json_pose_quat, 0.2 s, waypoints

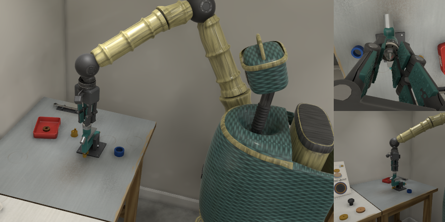R 684 -4 200, -1 -1 -100, 93 -36 0, 21. Camera 244 1119 1033, 10 -84 -54, -97 -20 13
{"arm": {"position": [0.684, -0.004, 0.200], "rotation": [0.004, 0.825, 0.565, -0.006], "gripper": 0.021}}

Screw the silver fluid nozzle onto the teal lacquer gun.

{"arm": {"position": [0.684, -0.006, 0.200], "rotation": [0.000, 0.673, 0.739, -0.004]}}
